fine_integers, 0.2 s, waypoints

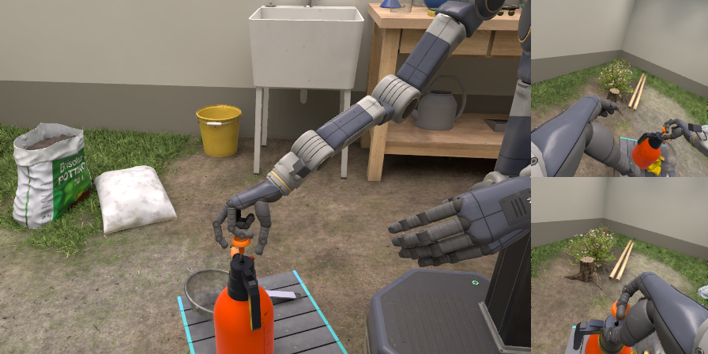R 579 237 642, 12 46 -88, 98 7 17, 31, tips 15 8 125, 20 31 95, 4 77 125, -9 33 67, -20 34 62. L 289 416 837, 58 -56 -59, -71 -71 -2, 96, tips 15 12 123, 21 -106 124, 4 -106 125, -13 -107 122, -28 -104 102. Camera 451 955 1165, 9 -89 -45, -99 -11 0
57872,23704,64225,-18946,-21283,-6359,3057,1515,839,12475,1990,3104,9532,380,7689,12519,-899,3294,6695,-1955,3380,6234,28908,41568,83724,23466,-9831,11935,9600,1500,1195,12310,2111,-10563,12425,398,-10616,12531,-1257,-10690,12154,-2816,-10435,10223

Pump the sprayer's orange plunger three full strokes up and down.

57885,23701,64192,-18950,-21279,-6356,1059,1515,2539,12475,1995,3129,9583,280,6989,12718,-960,3328,6726,-1913,3422,6200,28901,41565,83730,23470,-9843,11944,9600,1500,1195,12310,2111,-10563,12425,398,-10616,12531,-1257,-10690,12154,-2816,-10435,10223
